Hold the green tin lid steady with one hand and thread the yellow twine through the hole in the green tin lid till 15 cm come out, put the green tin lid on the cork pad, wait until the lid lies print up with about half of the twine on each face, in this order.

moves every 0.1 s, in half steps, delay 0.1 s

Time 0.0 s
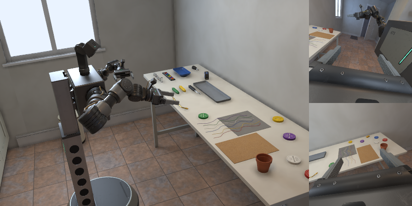C526 R517667605595529515517495402110e420657543 L434687744526507404404498474110e369715842

hold
B500500498
B501500491
B502500482
B504500472
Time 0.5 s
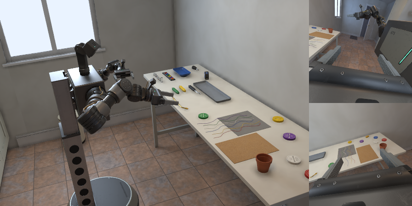C526 R515667602595529512514495401110e417657542 L435687743524507403403498476110e373715842

R500500498 B505500464
L502500498 B505500455
R498500498 B506500447
B507500440
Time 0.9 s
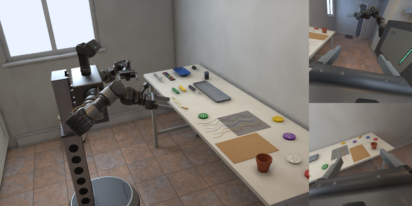C526 R505667585596529501502495400110e400657538 L444687735512507401401498488110e394715841

R498500498 B508500434
R500500498 B509499428
B510499422
L500500498 B510499419
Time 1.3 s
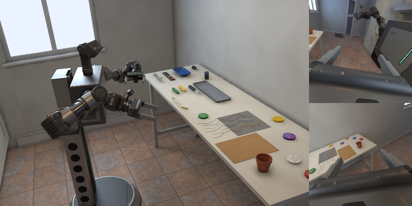C526 R485667560594529481482495402110e372657536 L455687719492507401400498508110e428715833

B510499418
R498500500 B510499416
B511499414
B511499414
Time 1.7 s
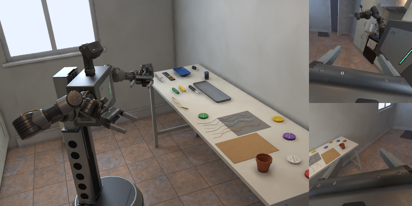C526 R454667537586529459459495409110e338657541 L464687698468507406405498532110e465715815

B510499416
B510499417
B510499420
B510499424
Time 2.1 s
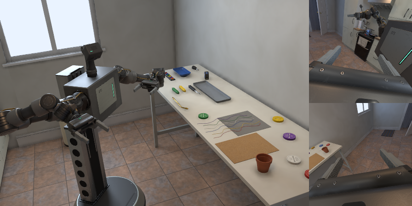C526 R419667522574529440438495422110e308657553 L467687676446507416416498554110e497715790

B509499429
B508499435
B507499441
B506499447
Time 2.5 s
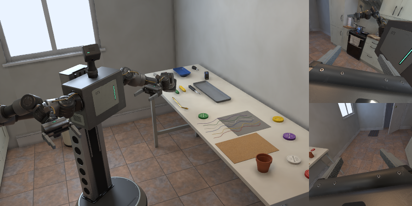C526 R390667516561529426424495435110e286657568 L466687658431507428428498569110e517715764

R502500500 L500500502 B505500457
B504500465
B503500474
R502498502 B502500482
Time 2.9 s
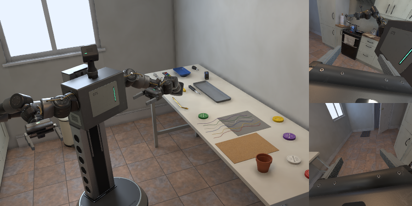C526 R373667515553529420418495443110e276657578 L464687648424507436435498576110e526715748

R504498500 L502498502 B501500491
B505500498
R502500500 L502500502 B514500500
B526500501
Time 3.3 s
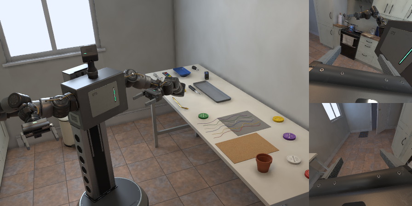C526 R372666514552529419417495445110e276657577 L465687646423507437437499577110e529715745

B538500501
B548500502
B557500501
B563500501
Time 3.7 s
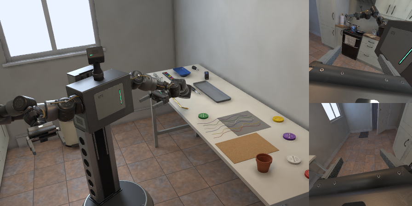C526 R386667501552529419417495445110e290657564 L479687633423507437437498577110e542715732

B567500500
B569500500
B569500500
B566500500
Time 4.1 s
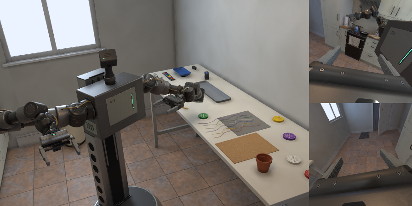C526 R406667481552529419417495445110e310657545 L499687613423507437437498577110e562715713

B562500499
B554500499
B545500500
B535500500
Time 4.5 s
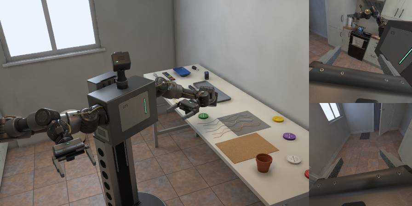C526 R423667465551529419417495445110e327657529 L517688597423507437437498577110e579715696

B524500500
B512500500
B504500504
B503500511
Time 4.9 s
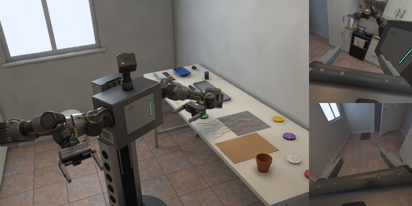C526 R428667460552529420417495445110e332657524 L521687593423507437437498577110e584715692

B507500523
B511500534
R511502495 B514500545
B517501555
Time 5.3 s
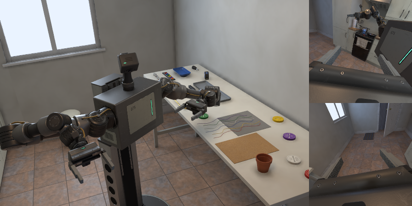C526 R446667457559529424422495437110e345657512 L527687597429507430430498571110e581715702

R502498502 L500498504 B520501564
B522501570
R504500500 B524502576
L502502500 B525502580
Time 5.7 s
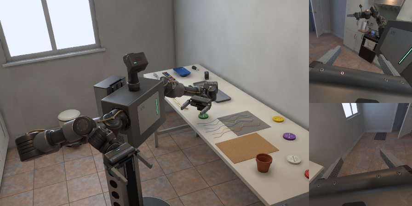C526 R487667456572529437436495423110e378657489 L539687609444507418417498556110e571715722

B526502583
B526502583
B527502585
B526502583
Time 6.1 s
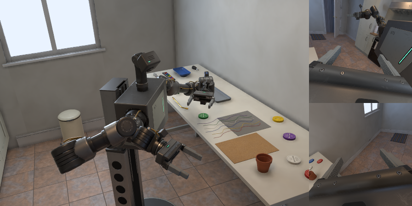C526 R536667465585529456456495410110e422657471 L550687626465507407406498535110e555715744

B526502580
B524502574
B522502568
B519501560
